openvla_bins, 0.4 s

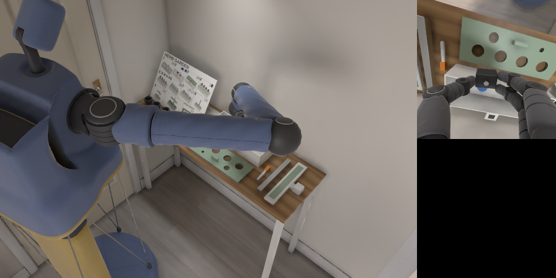R 150 18 1797, 9 57 81, -84 -39 37, 40, tips 0 -33 176, 15 31 178, -15 30 178. Base. Camera 1441, 0 -69 -72

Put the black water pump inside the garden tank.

124 75 181 129 135 135 42 128 128 128 128 128 128 128 128 128 128 128 128
